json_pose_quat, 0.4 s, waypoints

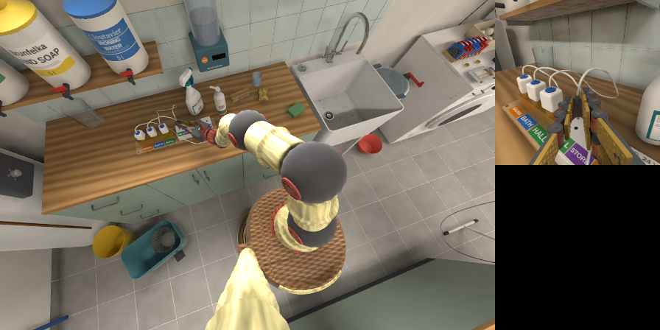R 663 421 120, 63 75 -19, 76 -64 0, 13. Camera 35 186 975, 35 -8 -93, -20 -98 0
{"arm": {"position": [0.663, 0.421, 0.120], "rotation": [0.269, -0.698, -0.325, -0.579], "gripper": 0.013}}

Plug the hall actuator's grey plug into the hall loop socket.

{"arm": {"position": [0.664, 0.425, 0.108], "rotation": [0.270, -0.689, -0.317, -0.593], "gripper": 0.000}}
